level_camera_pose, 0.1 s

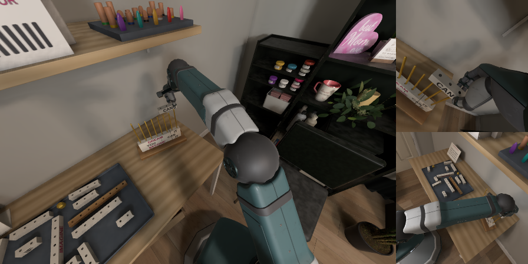R -128 405 546, 4 100 5, -53 -2 85, 19, tips 15 28 124, 24 63 125, 6 63 125. Base. Head 35 49. Camera 1437, 0 75 66, 100 0 0
R468601386504600505447498585019t500500500i500500500m500500500 B500500500 E500500

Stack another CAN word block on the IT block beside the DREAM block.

R468602386503600504448498585005t501510498i499495498m500495498
